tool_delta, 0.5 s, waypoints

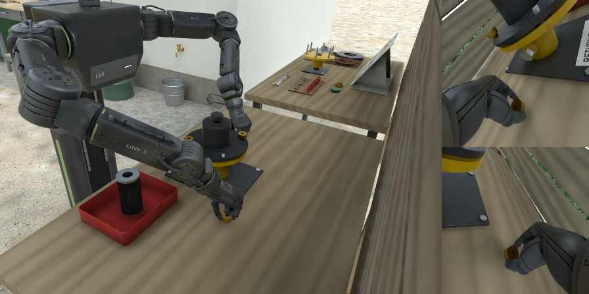R 38 541 573, 0 100 0, 99 0 11, 12, tips 12 21 104, 13 55 105, 6 36 54, -8 34 49, -18 33 44. L 76 542 956, 0 100 0, -45 0 89, 12, tips 12 -23 104, 13 -58 105, 6 -37 54, -8 -34 49, -18 -34 44. Base. Camera 572, 2 51 86, 100 -4 0

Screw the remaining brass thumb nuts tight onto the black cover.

R514499410500501444488t502515496i502485495m500500499r500501499l500501499 L509498428500500445488t502487496i501514496m500499499r500499499l500499499 B500500500
